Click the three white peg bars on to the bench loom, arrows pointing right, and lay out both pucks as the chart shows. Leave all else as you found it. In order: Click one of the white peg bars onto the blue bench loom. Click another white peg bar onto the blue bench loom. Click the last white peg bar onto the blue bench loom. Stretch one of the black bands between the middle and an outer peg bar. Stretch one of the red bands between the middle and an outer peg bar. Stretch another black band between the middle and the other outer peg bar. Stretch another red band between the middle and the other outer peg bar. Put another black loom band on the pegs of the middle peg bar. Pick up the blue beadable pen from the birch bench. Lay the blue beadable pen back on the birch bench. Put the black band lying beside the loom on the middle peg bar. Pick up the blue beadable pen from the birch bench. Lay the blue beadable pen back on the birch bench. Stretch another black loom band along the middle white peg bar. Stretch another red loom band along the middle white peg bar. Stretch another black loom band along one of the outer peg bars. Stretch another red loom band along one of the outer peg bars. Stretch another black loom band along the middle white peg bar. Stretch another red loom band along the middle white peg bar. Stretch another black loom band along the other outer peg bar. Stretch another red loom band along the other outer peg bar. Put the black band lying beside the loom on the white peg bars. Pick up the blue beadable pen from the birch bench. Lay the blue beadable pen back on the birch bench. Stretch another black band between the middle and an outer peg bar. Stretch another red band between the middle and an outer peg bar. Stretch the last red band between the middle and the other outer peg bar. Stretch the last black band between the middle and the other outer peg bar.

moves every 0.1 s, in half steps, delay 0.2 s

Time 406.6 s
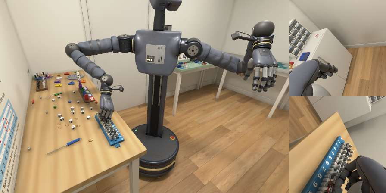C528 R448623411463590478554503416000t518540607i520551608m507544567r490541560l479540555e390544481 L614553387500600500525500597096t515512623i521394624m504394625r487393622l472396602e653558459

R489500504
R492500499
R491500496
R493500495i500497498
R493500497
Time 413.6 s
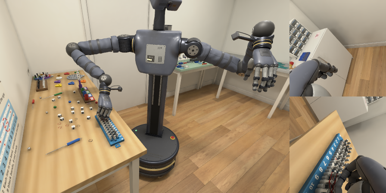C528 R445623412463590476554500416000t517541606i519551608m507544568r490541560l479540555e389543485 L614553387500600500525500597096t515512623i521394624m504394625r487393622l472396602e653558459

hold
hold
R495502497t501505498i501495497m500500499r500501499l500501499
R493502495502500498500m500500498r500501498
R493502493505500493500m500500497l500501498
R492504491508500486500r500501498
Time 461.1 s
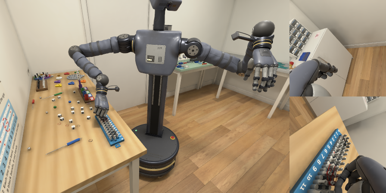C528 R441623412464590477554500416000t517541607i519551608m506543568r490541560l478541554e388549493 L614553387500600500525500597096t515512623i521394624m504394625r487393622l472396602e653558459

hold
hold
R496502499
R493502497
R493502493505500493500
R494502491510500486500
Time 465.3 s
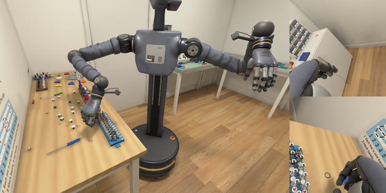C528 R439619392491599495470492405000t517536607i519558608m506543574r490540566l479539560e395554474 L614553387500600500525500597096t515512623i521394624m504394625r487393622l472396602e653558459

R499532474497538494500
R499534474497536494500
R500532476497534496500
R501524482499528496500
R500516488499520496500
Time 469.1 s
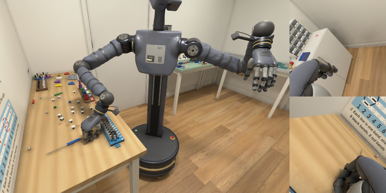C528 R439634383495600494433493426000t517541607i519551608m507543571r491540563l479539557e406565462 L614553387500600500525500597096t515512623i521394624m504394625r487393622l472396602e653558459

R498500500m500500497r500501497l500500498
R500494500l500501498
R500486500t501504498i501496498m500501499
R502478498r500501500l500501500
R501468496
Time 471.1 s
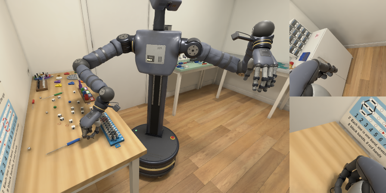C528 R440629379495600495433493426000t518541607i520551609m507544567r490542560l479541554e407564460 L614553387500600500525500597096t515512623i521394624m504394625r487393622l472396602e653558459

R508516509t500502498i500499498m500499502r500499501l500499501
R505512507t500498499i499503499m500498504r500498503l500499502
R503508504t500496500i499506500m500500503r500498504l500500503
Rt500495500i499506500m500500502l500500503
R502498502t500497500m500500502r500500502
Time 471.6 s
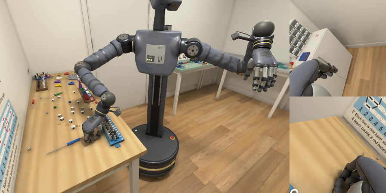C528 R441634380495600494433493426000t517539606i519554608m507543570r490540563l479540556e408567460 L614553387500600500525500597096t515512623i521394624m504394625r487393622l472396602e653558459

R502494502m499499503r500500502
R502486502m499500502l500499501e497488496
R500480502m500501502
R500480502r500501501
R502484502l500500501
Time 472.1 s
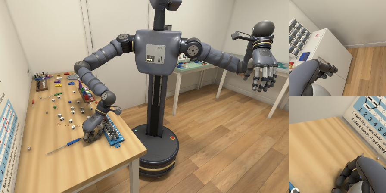C528 R442631381495600495433493426000t517536606i518558608m506543573r490540566l478539559e408565460 L614553387500600500525500597096t515512623i521394624m504394625r487393622l472396602e653558459

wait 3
R500500502
hold
R500500502
R500500502
hold
hold
R505500507
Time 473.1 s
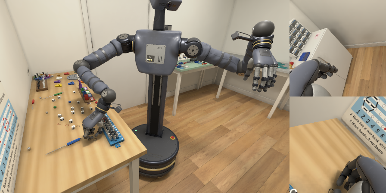C528 R442629381495600495433493426000t517536606i518558608m507544574r490540567l478539560e407564460 L614553387500600500525500597096t515512623i521394624m504394625r487393622l472396602e653558459

R508500513
R511500516
R509500515
R506500509
hold
hold
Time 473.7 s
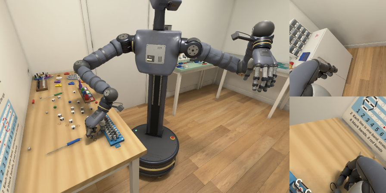C528 R444629384496600494433493426000t517536606i518558608m507544574r490540567l478539560e407565461 L614553387500600500525500597096t515512623i521394624m504394625r487393622l472396602e653558459

R500504500
R500508498
R498514498
R498518498
R498518500
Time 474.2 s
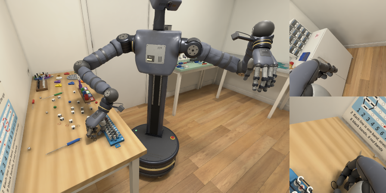C528 R444631384495600495433493426000t517536606i518558608m507544574r490540567l478539560e407566461 L614553387500600500525500597096t515512623i521394624m504394625r487393622l472396602e653558459

R500514502
R502512502500500502500t501500500
R502512502
R505512503
hold
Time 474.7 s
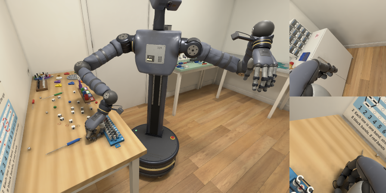C528 R443634384496600495433493426000t517537606i518558608m507544574r490540567l478539560e408567461 L613553387500600500525500597096t515512623i521394624m504394625r487393622l472396602e653558459

Rt501498501
Rt501497501
Ri500499500
R507502505
R507500505t501502500i501496500
Rt500503500i500495500
Rt500503500i500495500
Rt500503500i501495499
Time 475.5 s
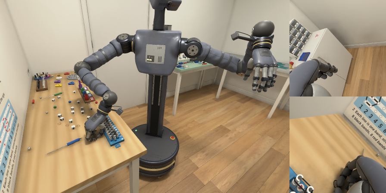C528 R443634384496600495433494426000t518539606i519556608m507544574r490540567l478539560e407567462 L613553387500600500525500597096t515512623i521394624m504394625r487393622l472396602e653558459

Rt500503501i501495499
R504502501t500503500i501495498
Rt500504500i500497499
Rt500501499i500498498
Rt501503498i501495497m500500498r500500498l501500498
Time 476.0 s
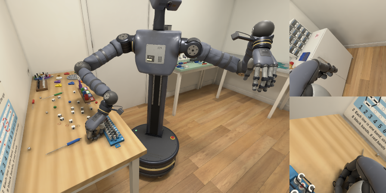C528 R443634384495600495433493426000t517543607i519553609m507544574r490540567l478539560e408567461 L614553387500600500525500597096t515512623i521394624m504394625r487393622l472396602e653558459

Rt501504497i501494496m500500497r500500497
Rm500500497l501500497
Rm500500497r500500497
Rm500500497r500500497l500500498
Rm500500497l500500498
Rm500500497r500500497l500500498
Ri501494497m500500497l500501498
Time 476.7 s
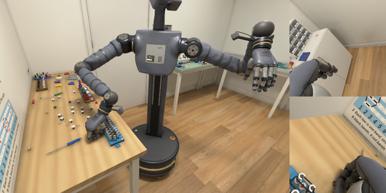C528 R444634384495600495433493426000t517543607i519553609m507544570r491540562l479539556e408567461 L614553387500600500525500597096t515512623i521394624m504394625r487393622l472396602e653558459

R504498501m500500497r499501498l500501498
R504492501t501503498i501495497
R504480501500500500500m499500500
R504464501e493478493
R506448499m500500502r500501500l500500501
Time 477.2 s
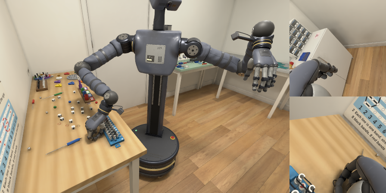C528 R444632384495600495433493426000t517543607i519553609m507544565r490541559l478540553e407566461 L613553387500600500525500597096t515512623i521394624m504394625r487393622l472396602e653558459

R508440497i501496498
R510446498r500500501
R508460499m500500501
R506478499l501500501
hold
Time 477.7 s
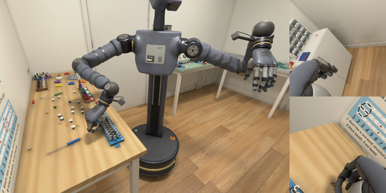C528 R446619384495600495433493426000t517543607i519553609m507544567r490541560l478540554e406561460 L614553387500600500525500597096t515512623i521394624m504394625r487393622l472396602e653558459

hold
hold
R487518496
R474536491
R463554486m500500501
R463558486
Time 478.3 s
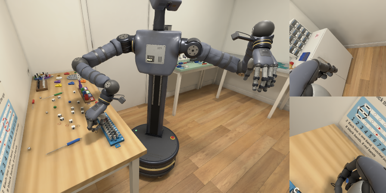C528 R445621383495600495433493426000t517543607i519553609m507544567r490541560l479540555e406562460 L614553387500600500525500597096t515512623i521394624m504394625r487393622l472396602e653558459

R479548496e501508504
R496530503e502506502
R507518507t500501499i500498498m500500501r500500502l500499501
R508514509t500497500i500502499m500499503r500499503l500500502
Rt500494500i499505499m500500505r500498504l500500503
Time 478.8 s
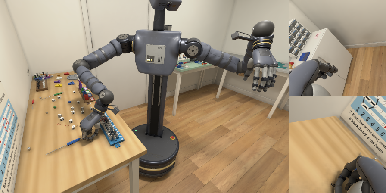C528 R439632382495600495433493426000t517543607i519553609m507544568r490541560l479540555e407565462 L614553387500600500525500597096t515512623i521394624m504394625r487393622l472396602e653558459

R500502502t500494500m500500505
Rm500500502r500500502l500500502
R502496502m500500501
R502486502r500501501
R500480502l501499501
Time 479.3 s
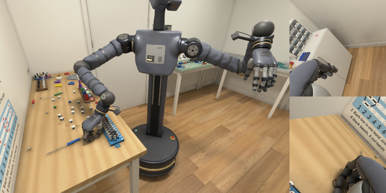C528 R440634383495600495433493426000t517536606i518558608m507543574r490540565l478540558e407566462 L614553387500600500525500597096t515512623i521394624m504394625r487393622l472396602e653558459

R500480502r500500501
R502484502
hold
hold
hold
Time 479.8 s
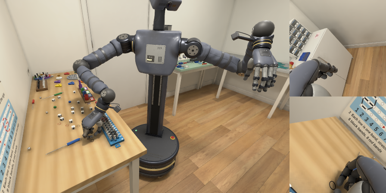C528 R441629383495600495433493426000t517536606i518558608m507543574r490540566l479539560e406564462 L614553387500600500525500597096t515512623i521394624m504394625r487393622l472396602e653558459

R500500502
R502500502
R502500502
R502500502
hold
hold
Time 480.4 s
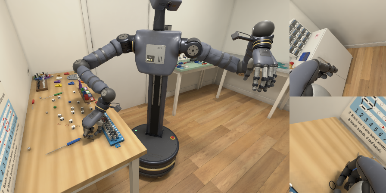C528 R441629383495600495433493426000t517536606i518558608m507543574r490540566l479539560e406564462 L614553387500600500525500597096t515512623i521394624m504394625r487393622l472396602e653558459

hold
R500504500
R500510500
R500516498
R499518496
R500516498
R500514500
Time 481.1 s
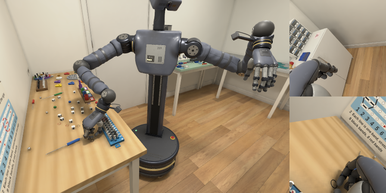C528 R441632383495600495433493426000t517536606i518558608m507543574r490540566l479539560e407566462 L614553387500600500525500597096t515512623i521394624m504394625r487393622l472396602e653558459

R500510500
R500506500
R500504500
hold
hold
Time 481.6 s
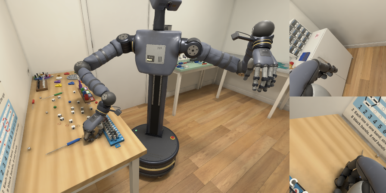C528 R441634383495600495433493426000t517536606i518558608m507543574r490540566l479539560e407567462 L614553387500600500525500597096t515512623i521394624m504394625r487393622l472396602e653558459

R498502500
Rt501503501i501496500
R498500500i501495500
Rt500503501
Rt500503500i500495499
Rt500503500i500496499
Rt500504500i500498500
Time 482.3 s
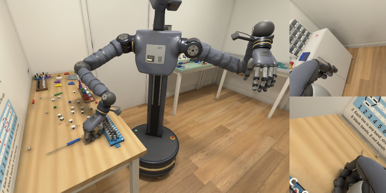C528 R441634383495600495433493426000t518540606i519553608m507543574r490540566l479539560e407567462 L614553387500600500525500597096t515512623i521394624m504394625r487393622l472396602e653558459

R500502500t500502499i500498499r500500499
Rt501504498i501496498m500500497r500500497l500500497
Ri501495497
Rt500502499i500497499m500500497r500500497
R500498500m500500497r500500497l500500498
R500494500m500500497l500501498
R500488500r500501498
R500480500e493484497
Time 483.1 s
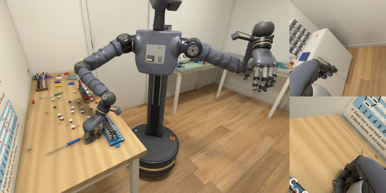C528 R441634383495600495433493426000t518541607i519551608m507544570r490540562l479539556e407567462 L614553387500600500525500597096t515512623i521394624m504394625r487393622l472396602e653558459

R502470500r500501499
R504460499r500501499
R506454499
R510452498
R510458498
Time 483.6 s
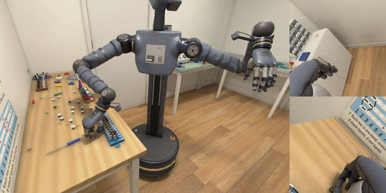C528 R441627383495600495433493426000t518541607i519551608m507544568r490541560l478540555e405563461 L614553387500600500525500597096t515512623i521394624m504394625r487393622l472396602e653558459

R512468498
R506482499
hold
R500500500
R500500500
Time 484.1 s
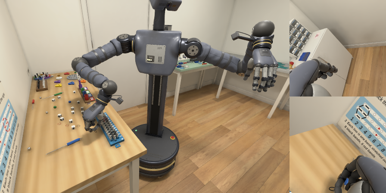C528 R444618382495600495433493426000t518541607i519551608m507544568r490541560l478540555e405560460 L614553387500600500525500597096t515512623i521394624m504394625r487393622l472396602e653558459

R500502500
R491518498
R483538495
R476554492e501512506
R475560494
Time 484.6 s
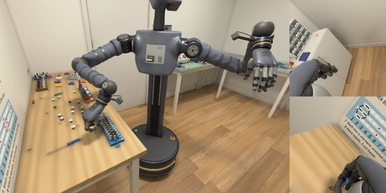C528 R443621382495600495433493426000t518541607i519551608m507544568r490541560l478540555e406562461 L614553387500600500525500597096t515512623i521394624m504394625r487393622l472396602e653558459

R486546501
R501530506
R507516507t500501499i500499499m500500501r500500501
R507512507t500498499i500503499m499500502r500500503l500500502
R503508506t500496500i499506500r500500504
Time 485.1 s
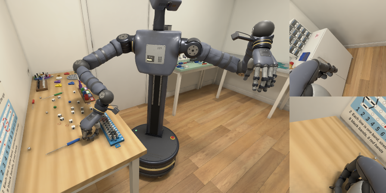C528 R439633382495600495433493426000t518541607i519551608m507544568r490541560l478540555e406565462 L614553387500600500525500597096t515512623i521394624m504394625r487393622l472396602e653558459

Ri499506500m500500502
R500498502m500500502l500500502
R500494502m500500502r500500502
R500486502m500500502
R502480502m500500502
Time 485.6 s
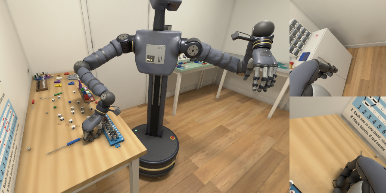C528 R440634383495600495433493426000t517537607i518558608m506544571r490541564l478540558e407566462 L614553387500600500525500597096t515512623i521394624m504394625r487393622l472396602e653558459

R502480502m500500502r500499501l500499501
R502486502
R500492500l501499501
hold
hold
